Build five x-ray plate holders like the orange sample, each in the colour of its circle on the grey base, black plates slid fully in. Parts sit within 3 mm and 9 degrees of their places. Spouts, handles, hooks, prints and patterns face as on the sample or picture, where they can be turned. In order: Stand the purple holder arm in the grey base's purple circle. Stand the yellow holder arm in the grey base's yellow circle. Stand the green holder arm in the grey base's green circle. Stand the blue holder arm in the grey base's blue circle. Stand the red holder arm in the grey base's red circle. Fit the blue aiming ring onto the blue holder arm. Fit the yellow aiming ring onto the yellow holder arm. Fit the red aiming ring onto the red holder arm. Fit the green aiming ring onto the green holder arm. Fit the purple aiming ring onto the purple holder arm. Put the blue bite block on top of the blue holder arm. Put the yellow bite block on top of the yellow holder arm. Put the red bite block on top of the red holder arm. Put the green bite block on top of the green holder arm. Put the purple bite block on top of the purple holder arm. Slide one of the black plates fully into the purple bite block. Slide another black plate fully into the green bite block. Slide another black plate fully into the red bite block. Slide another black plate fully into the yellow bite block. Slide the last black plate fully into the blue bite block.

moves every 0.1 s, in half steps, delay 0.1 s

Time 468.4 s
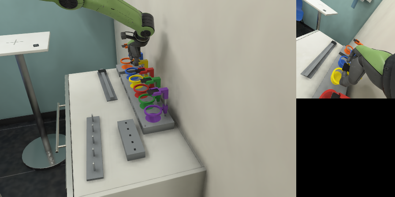C533 R485612494494600498470500595022t516521606i517572607m507543574r490540566e443529442

R463482523494490512500
R442484550494490512500t500498500i500502500
R429488566495490511500
R424494573496494508500t500499500
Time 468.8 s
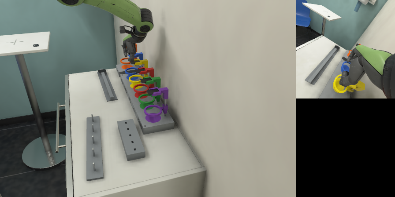C533 R477609498487599493463502593023t516520606i517573607m507543574r490540566e443526447

R423496575498496504500
R424494577
R426494576
R426494576505502497500
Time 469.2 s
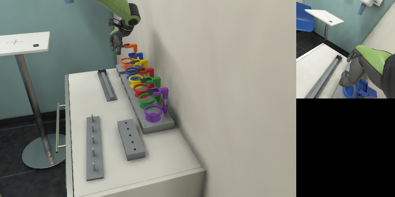C533 R458607517484598490459503591024t516519606i517574607m507543574r490540566e440518457

R427496577507502493500
R429494574509504492500
R439494559509504492500
R455494544507504493500
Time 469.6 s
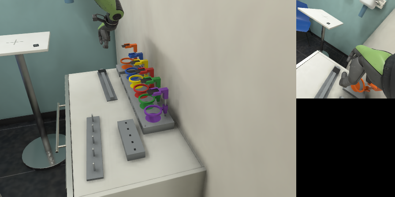C533 R444607531488599494461501592024t516519606i517574607m507543574r490540566e438514462

R476496524
R493498507502500499500
hold
hold
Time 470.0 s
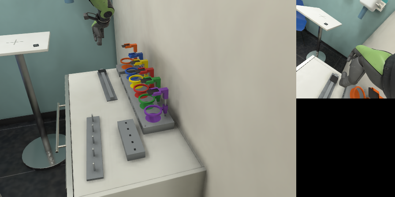C533 R438606537492600497462500593024t516519606i517574607m507543574r490540566e436512465

R499500498
R499506498
R499520498e502518499
R500534500e500532500
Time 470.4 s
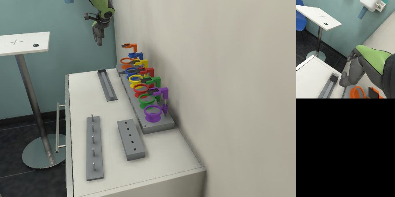C533 R438607537492600497462499593024t516519606i517574607m507543574r490540566e437514465

R501544502e500542500
R501552502e502546499
R498558501e500546497
R498552501e502546499
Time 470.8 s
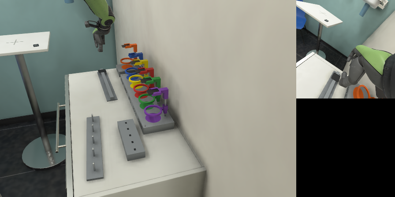C533 R438616537492600498463499593024t516519606i517574607m507543574r490540566e437521465

R500548503e500544500
R502548503e500544500
R502548503e500544500
R501546504e500544500
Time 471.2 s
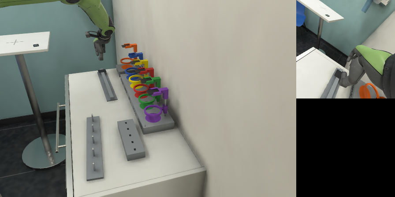C533 R438628537493600498463499593024t516519606i517574607m507543574r490540566e437534465

R501546504e500544500
R500548503e500544500
R500544503e500544500
R500534503e500540503
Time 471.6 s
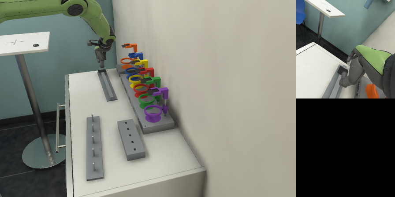C533 R438636537493600498463499593024t516519606i517574607m507543574r490540566e437541465

R502518503e500524503
hold
hold
hold
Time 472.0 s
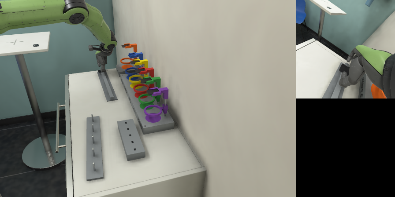C533 R439641538492600497462499593024t516519606i517574607m507543574r490540566e436547465

hold
hold
hold
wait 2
R499504498500502497500
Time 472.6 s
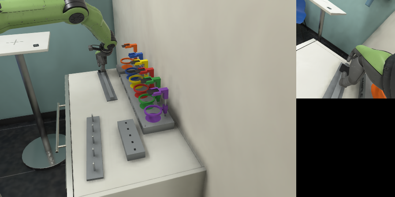C533 R438641537492600497462499593024t516519606i517574607m507543574r490540566e437547465

R500508500502504496500
R498514501501506494500
R498518501503506493500
R500514500503504493500
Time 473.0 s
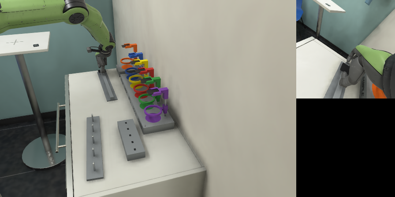C533 R439643537495600498466500594024t516519606i517574607m507543574r490540566e437547465

R500510500501504494500
hold
hold
hold
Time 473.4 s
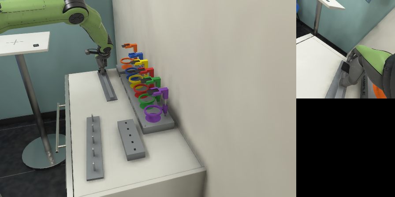C533 R439645537499600500468500595024t516519606i517574607m507543574r490540566e437547465

Rt500504500i500495501
hold
hold
Rt501503500i501495500
Ri501495500
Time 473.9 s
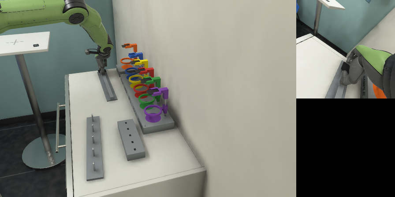C533 R439645538499600500468500595017t516524606i517568607m507543574r490540566e437547465

Rt501502500i501495500
Rt500499500i499500500
Rt500501499i500498499r500500499
Rt500504498i501496498m500500497r500500497
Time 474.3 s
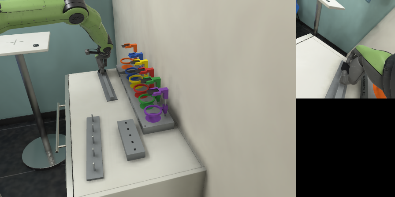C533 R439645538499600500468500595016t517524606i517566607m507543574r490540566e437547465

Ri501495498
Rt500505498i501494498m500500497r500500497
Rm500500497r500500497
Rm500500497r500500497
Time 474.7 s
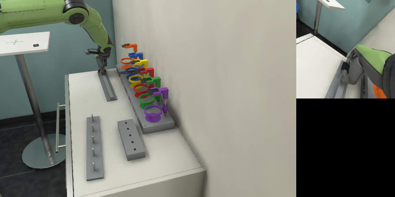C533 R439645537499600500468500595015t517525606i518567608m507544570r490540562e437547465

Rt500504498m500500497r500500497
hold
Rm500500497r500501497
hold
Rm500500497
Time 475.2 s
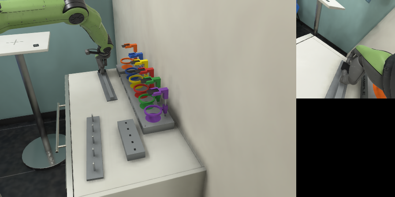C533 R439645537499600500468500595015t517525606i518567608m507544566r490541558e437547465

Rm500501498r500501499
hold
hold
R500498500m500501499r499501499
R500486500e502484499
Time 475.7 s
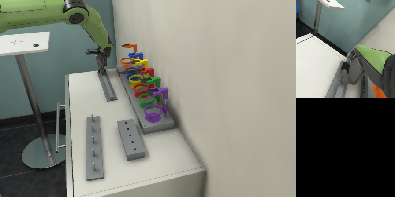C533 R439645537498600499468500595015t517525607i518567608m507545563r490542556e437547465

R498468501e500468500
R497450500502500499500e500458500
R498442497e500454500
R499448496e500454500
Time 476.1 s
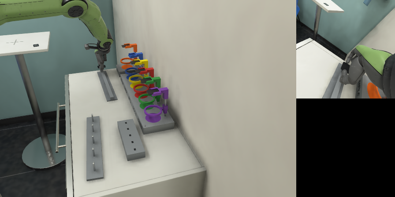C533 R439637538498600500467500594016t518525607i518567608m507545563r489543555e437541465

R499450496e498456501
R498452497e498456501
R498458497e500456500
R497474495e502468499
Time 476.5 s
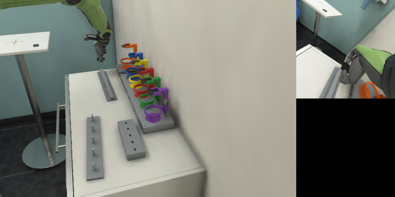C533 R439627538498600500467499594016t518525607i518567608m507545563r489543555e437531465

R499490496
hold
hold
hold
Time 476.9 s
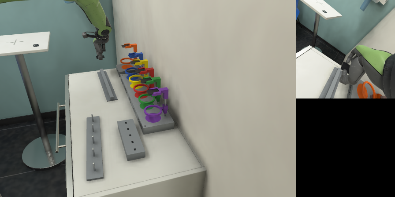C533 R439625537499600500468500595016t518525607i518567608m507545563r489543555e437527464

hold
R507494493498498504500
R519492485495496511500
R532488476493496515500
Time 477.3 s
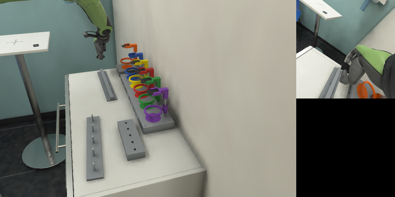C533 R440624536496600499467500594016t518525607i518567608m507545563r489543555e437527464

R540482470493496517500
R544478462493494517500t498504498i501493497
R546474458491494516500
R550470453493494515500
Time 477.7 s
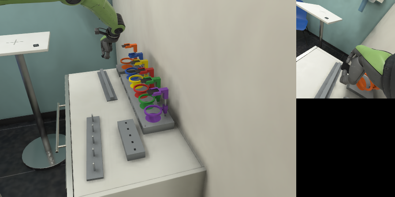C533 R448620529484599493463500593016t517525607i518567608m507545563r489543555e438530461

R554468448495494513500
R561466441495496511500
R563466437496498508500
R557472448500500503500
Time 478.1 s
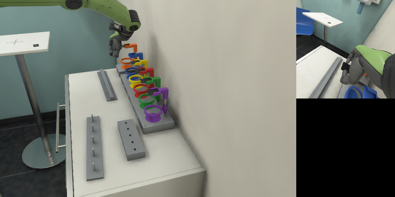C533 R461613517476596489460500592015t516526607i518567608m507545563r489543555e440533457

R551482465502504496500
R537492484501506492500
R523502498501504492500
R511502505503502493500
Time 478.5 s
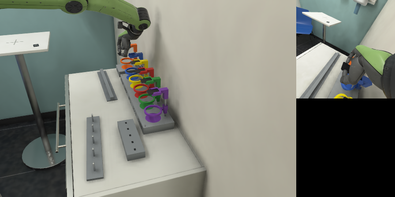C533 R471610511479597491463500593015t516526607i518567608m507545563r489543555e441535454

hold
hold
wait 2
R503502498499502498500
R507504495499504498500
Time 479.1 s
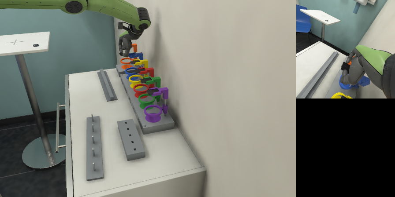C533 R472610511480598492463500593015t516526607i518567608m507545563r489543555e441535454

R508504497500504497500
R508504501502504496500
R505506504502504496500
R502508506500506497500
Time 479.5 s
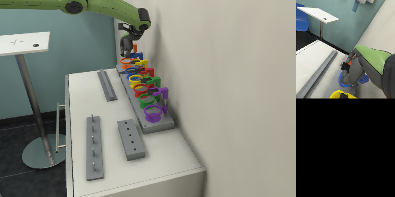C533 R473611511482598493466501594015t516526607i518567608m507545563r489543555e441536454

R503506505500504497500
R507502503502502496500
R507500503502500496500t501504498
R507498503502500496500
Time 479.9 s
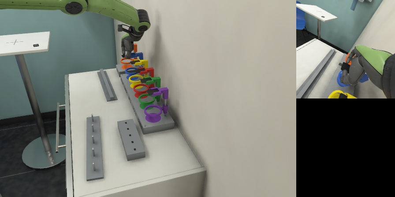C533 R475613512484598494468501595015t516526607i518567608m507545562r489543555e441536454

R507496503500500497500
R507494503500500497500
R508494504501500494500
R508496504501500494500
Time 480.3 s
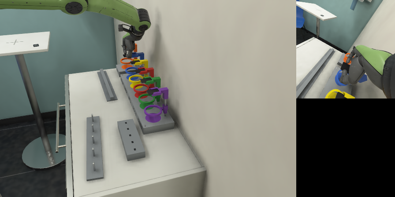C533 R476612513486599495468500595016t517525607i518567608m507545563r489543555e441536454

R509498503501500494500
R511500502501500494500
R512502504503500493500
R512502504503500493500
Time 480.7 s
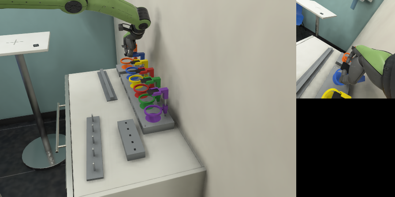C533 R478611513490599496468501595016t519525607i518567608m507545563r489543555e441535454

hold
R506500501
hold
hold
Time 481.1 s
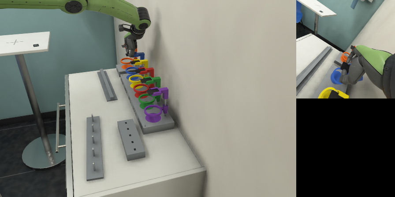C533 R479612514493600497468501595016t519525607i518567608m507545563r489543555e441535454

Rt497504498
hold
hold
R497502500499504506500t498507496i502490496m500500501r500500501
R493502497499508508500t498510496i502488495
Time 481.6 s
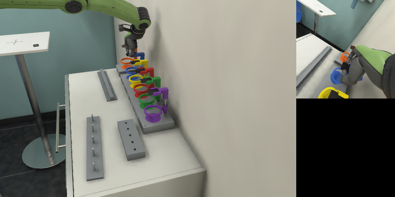C533 R479612514493600497468501595016t518525607i518567608m507545563r489543555e441535454

R491506497499506508500
R489506498499502506500t499508497i501490496
R492504499t501503499i501496499
R494504499t501499500i500501500
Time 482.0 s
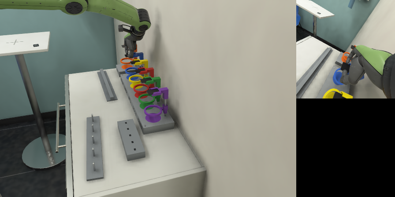C533 R478613513488599496472500596015t516525607i518567608m507545563r489543556e441536454

Rt501497500i500502500
Rt500496501i499504500
R493500497500500503500t500497500i499504500m500499503r500499503
R489500495499500506500t500506499i500495500m500498511r501497510
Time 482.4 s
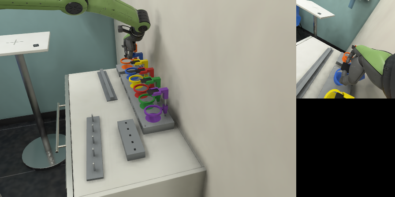C533 R477613513487599496472500596019t517523607i518569608m507545563r489543556e441536454

R489502495499500506500t500506499i500494500
R492502496498500504500i500494499
R494500499t500501499i500498499
Rt501505498i501494497m500500498r500501498
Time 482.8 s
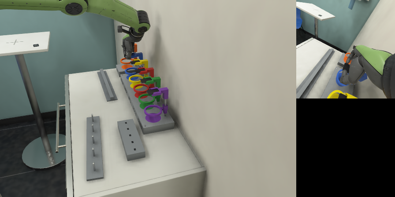C533 R475613513484599495472500596015t517525607i517567609m507543574r490540566e441536453

R500496500t501509496i502490495m500500497r500500497
R506492501500500497500t501511496i502489495m500500497r500500497
R507492503502500496500t501512495i502488494m500500497r500500497
R508492504502500496500m500500497r500500497
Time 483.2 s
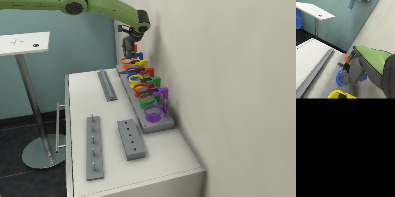C533 R476613513484599495472501596014t517525607i517566608m507543571r490540563e441536454

R509494503502500496500i502488495m500500497r500500497
R511496502503500493500m500500497r500500497
R512500504501500492500
R515500504501500492500t501512495m500500497r500501497
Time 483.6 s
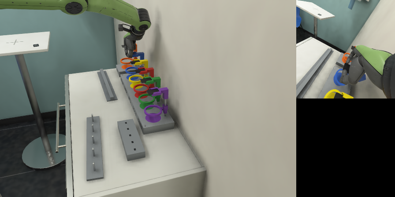C533 R477612513487599496471500596014t517525607i517566608m507543568r490540560e441536454

R518500505503500493500
R517500503503502493500
R506500501502502499500m500501498r500501499
R496500498500500503500
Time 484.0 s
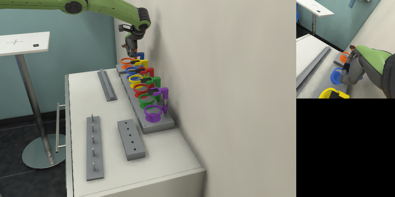C533 R480612514492600497471500596014t518525607i517566608m507543565r490541557e441536454

R493502497498500504500
R493502497498500504500t500509496i501491496r500501500
Rt500503499i500497499r499500500
Rt500499500i500501500r500499500
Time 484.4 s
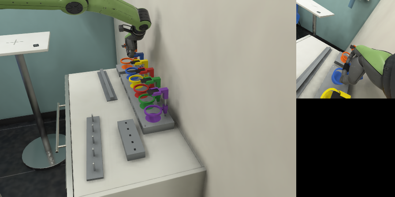C533 R479612514490599497472500596015t517525607i517566608m507544563r490542556e441536454

Rt500497500i500502500r500499500
Rt500496500i500504500
Rt499495500i499506500m500499502r500500502
Rt499498499m500499506r500499505
